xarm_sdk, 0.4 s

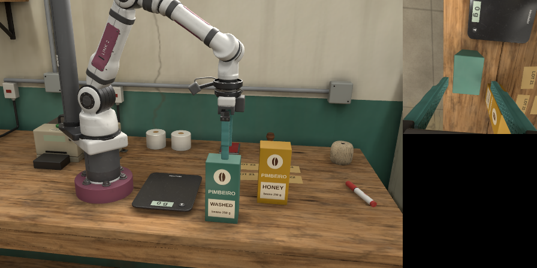R 199 -330 197, 1 0 -100, 71 70 0, 80. Camera -388 -1011 551, 56 76 -33, 80 -60 0
arm.set_servo_cartesian([198.9, -329.6, 197.5, 180.0, 0.4, 134.5])
arm.set_gripper_position(850)

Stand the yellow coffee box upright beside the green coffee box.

arm.set_servo_cartesian([281.6, -333.2, 213.9, 180.1, -0.1, 135.0])
